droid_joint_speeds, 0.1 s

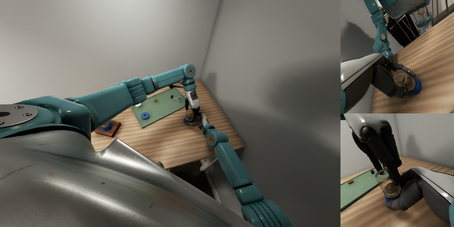R joints 26 -1 -45 65 31 -21 49, 491 126 25, 0 82 -58, 100 0 0, 49, tips 15 13 124, 22 74 126, 4 79 125. L joints 61 19 -57 54 91 -90 -95, 487 130 89, 0 0 -100, 51 86 0, 36, tips 15 -12 124, 15 -81 125, 6 -44 74. Torso joints 419. Base. Head 30 54. Camera 99 36 606, 51 30 -81, 51 -86 0

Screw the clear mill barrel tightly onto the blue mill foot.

[0.01, 0.02, -0.01, 0.00, 0.04, 0.01, -0.01, 0.65, 0.000, 0.000, 0.000, 0.000, 0.000, 0.000, 0.000, 0.000, 0.000, -0.55, 0.58, 0.26, 1.27, -0.47, 1.10, 2.06, 0.63, 0.000, 0.000, 0.000, 0.000, 0.000, 0.000, 0.000, 0.000, 0.000, 0.000, 0.000, 0.000, 0.00, 0.00, 0.00]
